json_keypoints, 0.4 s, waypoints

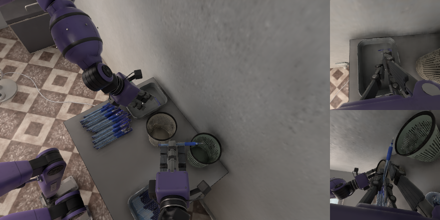R 531 -193 765, 56 72 -40, -10 -42 -90, 9. L 582 47 660, 55 -17 -82, 3 -98 22, 4. Camera 372 -296 1347, 33 34 -88, 82 -57 8
{"right": {"points": [463.6, -279.8, 812.8, 532.8, -186.9, 778.2, 529.8, -199.1, 751.9]}, "left": {"points": [516.3, 67.5, 758.3, 582.5, 35.7, 662.6, 581.8, 58.9, 657.4]}}

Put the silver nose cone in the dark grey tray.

{"right": {"points": [464.0, -281.7, 808.9, 534.2, -191.4, 771.3, 531.6, -199.2, 753.1]}, "left": {"points": [516.5, 67.2, 752.4, 582.7, 35.5, 656.7, 582.1, 58.8, 651.5]}}
